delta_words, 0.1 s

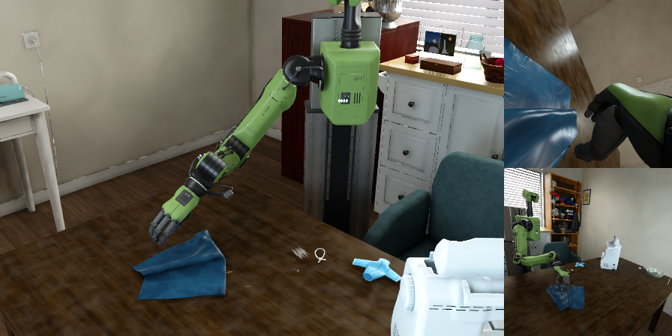R -246 766 1213, -49 87 6, -39 -16 -91, 50, tips 15 15 124, 21 79 125, 4 79 126, -12 80 122. Camera 857, -1 42 91, 100 2 0

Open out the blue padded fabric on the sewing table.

R left 12 up 1 near 13 tipaway 5 tipright 1 open 1t500500500i500500500r500500500
